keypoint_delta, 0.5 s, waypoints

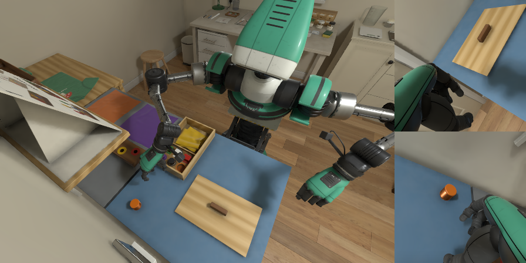R -190 667 332, 0 100 3, -83 1 -56, 41, tips 15 9 125, 15 85 125, 6 44 75, -10 40 66, -21 39 60. L 346 608 222, -1 100 -1, 88 1 47, 18, tips 15 -24 124, 15 -70 126, 7 -43 74, -10 -40 66, -22 -39 59. Base. Camera 1534, -2 77 64, 100 3 0

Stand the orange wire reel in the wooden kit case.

R420496400506502478488499518t500500500i500500500m500500500r500500500l500500500 L500500500504500502496500498t499499500i500500500m500500500r500500500l500500500 B500500500
